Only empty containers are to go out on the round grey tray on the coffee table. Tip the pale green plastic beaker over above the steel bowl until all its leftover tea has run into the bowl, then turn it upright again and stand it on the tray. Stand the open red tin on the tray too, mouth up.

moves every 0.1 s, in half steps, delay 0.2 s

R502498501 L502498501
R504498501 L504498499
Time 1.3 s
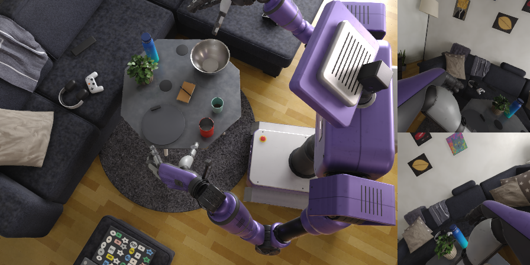C571 R487852530434547442434499575168t526482716i537682718m507683719r478684713l451681680e652894516 L457844349492558581599498511168t526518716i537318718m507317719r478316713l451319680e567893251

Re492494497 L503498499e504494501
R502500501e495488492 Le510488502
Re498484489 Le516484504
R503502499e500480487 L502500501e520480503
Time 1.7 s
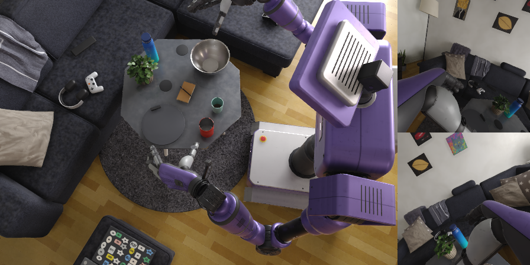C571 R487851530433546442433498575168t526482716i537682718m507683719r478684713l451681680e652893515 L457844349492558581599498511168t526518716i537318718m507317719r478316713l451319680e568892251

Re502476484 Le525476501
Re505472481 L504502499e529474502
Re505470481 Le531472503
Re505468481 Le529470502
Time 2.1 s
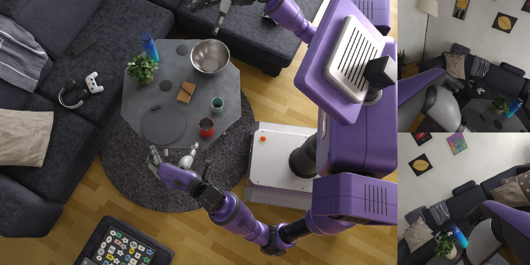C571 R487851530434546441433498574168t526482716i537682718m507683719r478684713l451681680e655887512 L457844349492558581599498510168t526518716i537318718m507317719r478316713l451319680e574887250

Re503468480 Le526468503
Re502468482 L500500500e524468504
Re500470483 Le522470504
R502498501e498472487 L503496499e518472504
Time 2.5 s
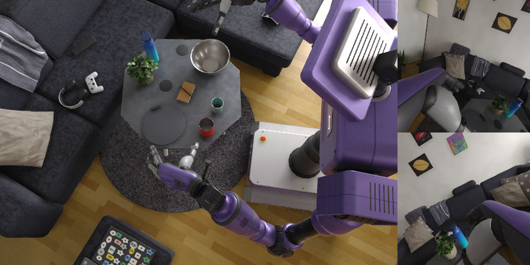C571 R487852530434546441433498574168t526482716i537682718m507683719r478684713l451681680e658880508 L457845349493558581599498510168t526518716i537318718m507317719r478316713l451319680e581880250

Re496476488 Le514476503
Re495482492 Le509480505
R502498501e492488493 L502498501e504486506
R502496501e491492497 L502496501e498490506
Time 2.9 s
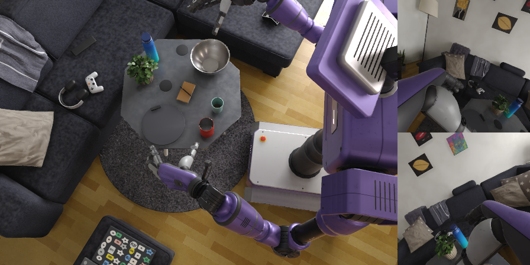C571 R487852530434547441433498574168t526482716i537682718m507683719r478684713l451681680e660875505 L457844349492558581599498511168t526518716i537318718m507317719r478316713l451319680e586875250

hold
hold
hold
hold
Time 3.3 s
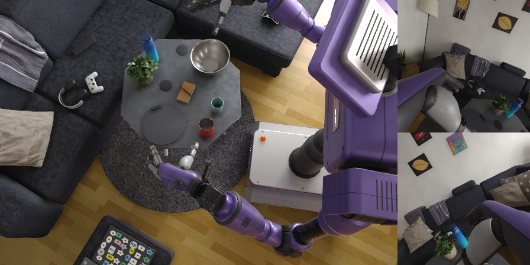C571 R487852530433547442434499575168t526482716i537682718m507683719r478684713l451681680e661874504 L457844349492558581599498511168t526518716i537318718m507317719r478316713l451319680e587874250

R507502492t500506501i500494501m500493500r500493500l500495503
R514508479t500511501i500488501m500488500r500488500l500491505
R523520461503500499500t500512501i500486500m500488500r500488500
R532532446504498495500t500513500i500489500m500488500r500488500l501492504
